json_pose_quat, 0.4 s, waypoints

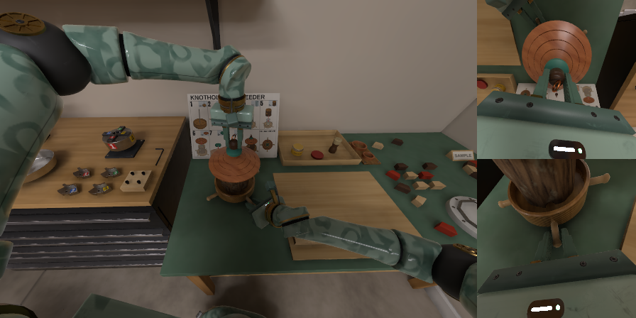R 458 23 31, 53 55 -64, 73 -69 1, 20. L 533 103 241, 1 -1 -100, 1 100 -1, 27. Base. Camera 149 15 554, 71 13 -70, 18 -98 0
{"right": {"position": [0.458, 0.023, 0.031], "rotation": [0.164, -0.832, -0.359, -0.390], "gripper": 0.020}, "left": {"position": [0.533, 0.103, 0.241], "rotation": [0.004, 0.007, 1.000, -0.005], "gripper": 0.027}, "base": [0.000, 0.000, 0.000]}

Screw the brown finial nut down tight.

{"right": {"position": [0.458, 0.024, 0.031], "rotation": [0.167, -0.829, -0.364, -0.391]}, "left": {"rotation": [0.005, 0.005, 1.000, -0.005], "gripper": 0.039}, "base": [0.000, 0.000, 0.001]}
